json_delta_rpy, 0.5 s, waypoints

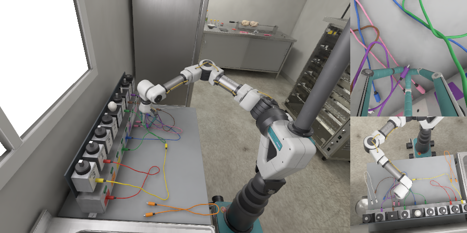R 667 -326 23, 3 -10 -99, 94 33 0, 6, tips 0 -21 199, 4 1 200, -4 1 200. Base. Camera 533 520 781, -4 -79 -61, -100 -2 9

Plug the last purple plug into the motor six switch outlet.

{"arm": {"position": {"x": -6.0, "y": 20.8, "z": -0.3}, "rotation": {"roll": 0.1, "pitch": 0.1, "yaw": -22.6}, "grip": 0.10, "thumb": {"thumb_x": 0.0, "thumb_y": 13.3, "thumb_z": -3.8}, "index": {"index_x": -21.1, "index_y": -11.3, "index_z": -10.4}, "middle": {"middle_x": 19.4, "middle_y": -10.4, "middle_z": -10.0}}}
